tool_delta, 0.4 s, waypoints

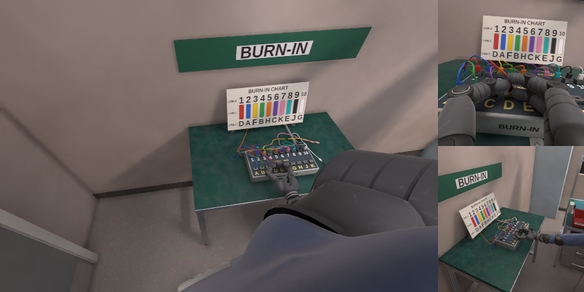R 298 872 603, -19 8 98, 98 -1 19, 0, tips 0 -13 159, 15 3 159, -15 12 161. Base. Head -35 50. Camera 954, 0 77 64, 100 0 0

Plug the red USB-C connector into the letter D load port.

R498498502506495491501t500507496i500497498m500493497 B500500500 E501500
